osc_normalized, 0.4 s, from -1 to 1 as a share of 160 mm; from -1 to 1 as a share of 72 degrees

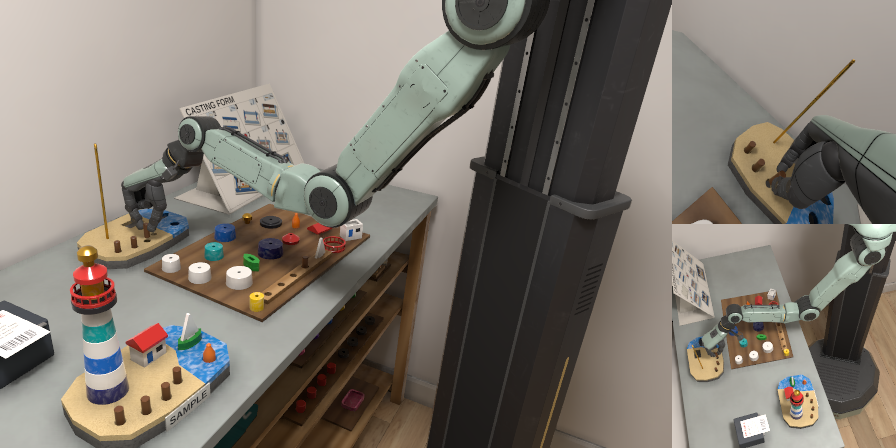R 414 -608 76, 4 -5 -100, 64 -76 6, 0, tips 19 41 148, 22 67 150, 8 54 76, -13 52 67. Base. Camera 692 549 634, -51 -74 -43, -84 54 6

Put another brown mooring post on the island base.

[0.006, 0.000, -0.064, -0.004, 0.006, 0.000, 1.00, 0.000, 0.000, 0.000, 0.000, 0.000, 0.000, 0.000, 0.000, 0.000, 0.000, 0.000, 0.000, 0.000, 0.000, 0.000]
